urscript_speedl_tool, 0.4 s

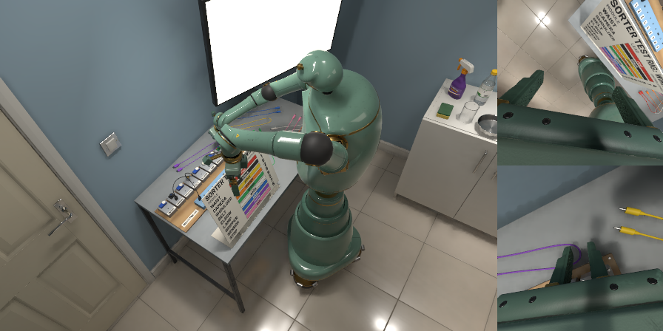R -321 1427 1422, -31 88 37, 75 -2 66, 24. L -136 988 760, 0 100 0, 3 0 100, 110. Base. Camera 1487, -7 77 64, 100 10 0

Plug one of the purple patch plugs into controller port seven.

speedl(in_tool([0.013, -0.003, 0.008, 0.00, 0.00, 0.00]), a=5) # right
rq_move(200) # right
speedl(in_tool([0.000, 0.000, 0.000, 0.00, 0.00, 0.00]), a=5) # left
rq_move(0) # left
set_base([0.000, 0.000, 0.000])
